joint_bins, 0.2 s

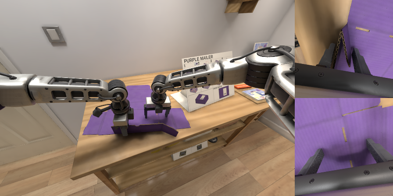R joints 100 27 -117 94 -88 65 -110, 480 -111 16, 11 -1 -99, -7 -100 0, 100. L joints 95 22 -106 101 -88 76 -16, 407 50 30, 0 0 -100, 100 -6 0, 41. Torso joints 376. Base. Head -8 38. Camera 124 -12 421, 78 -11 -62, -14 -99 0

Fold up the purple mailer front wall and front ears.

128 128 128 128 128 128 128 233 134 134 132 135 132 133 117 161 128 128 128 128 128 128
